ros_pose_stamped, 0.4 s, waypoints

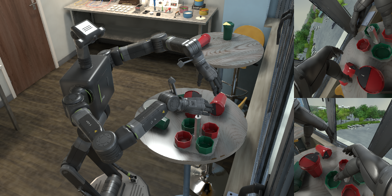R 558 -89 1214, 5 59 -80, 98 14 16, 93, tips 15 -7 124, 21 101 125, 4 100 125, -13 101 122, -27 97 106. L 600 50 1233, 7 16 -98, -80 60 4, 92, tips 15 7 124, 21 -101 125, 4 -100 125, -13 -100 122, -28 -100 105. Base. Camera 591 -1115 2014, -21 78 -59, 98 21 -6
right_pose: {position: {x: 0.5578, y: -0.0891, z: 1.2140}, orientation: {x: -0.605, y: -0.733, z: -0.257, w: 0.178}}
right_gripper: {position: 0.0925}
right_thumb: {thumb_x: 0.0147, thumb_y: -0.0071, thumb_z: 0.1245}
right_index: {index_x: 0.0213, index_y: 0.1006, index_z: 0.1253}
right_middle: {middle_x: 0.0044, middle_y: 0.1004, middle_z: 0.1254}
right_ring: {ring_x: -0.0129, ring_y: 0.1013, ring_z: 0.1219}
right_little: {little_x: -0.0273, little_y: 0.0968, little_z: 0.1061}
left_pose: {position: {x: 0.6001, y: 0.0503, z: 1.2328}, orientation: {x: -0.445, y: 0.891, z: 0.056, w: 0.067}}
left_gripper: {position: 0.0923}
left_thumb: {thumb_x: 0.0151, thumb_y: 0.0068, thumb_z: 0.1244}
left_index: {index_x: 0.0212, index_y: -0.1005, index_z: 0.1252}
left_middle: {middle_x: 0.0040, middle_y: -0.1004, middle_z: 0.1253}
left_ring: {ring_x: -0.0127, ring_y: -0.1002, ring_z: 0.1221}
left_little: {little_x: -0.0280, little_y: -0.0998, little_z: 0.1048}
base: {forward: 0.0000, left: 0.0000, turn_left: 0.000}

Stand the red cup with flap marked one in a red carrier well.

right_pose: {position: {x: 0.5191, y: -0.0079, z: 1.1934}, orientation: {x: -0.645, y: -0.643, z: -0.331, w: 0.247}}
right_thumb: {thumb_x: 0.0147, thumb_y: -0.0079, thumb_z: 0.1242}
right_index: {index_x: 0.0213, index_y: 0.1012, index_z: 0.1252}
right_middle: {middle_x: 0.0044, middle_y: 0.1002, middle_z: 0.1254}
right_ring: {ring_x: -0.0129, ring_y: 0.1011, ring_z: 0.1219}
right_little: {little_x: -0.0282, little_y: 0.1001, little_z: 0.1041}
left_pose: {position: {x: 0.6113, y: 0.1169, z: 1.2441}, orientation: {x: -0.477, y: 0.871, z: 0.072, w: 0.091}}
left_thumb: {thumb_x: 0.0152, thumb_y: 0.0071, thumb_z: 0.1243}
left_index: {index_x: 0.0213, index_y: -0.1005, index_z: 0.1253}
left_middle: {middle_x: 0.0041, middle_y: -0.1006, middle_z: 0.1253}
left_ring: {ring_x: -0.0126, ring_y: -0.1005, ring_z: 0.1221}
left_little: {little_x: -0.0279, little_y: -0.1002, little_z: 0.1048}
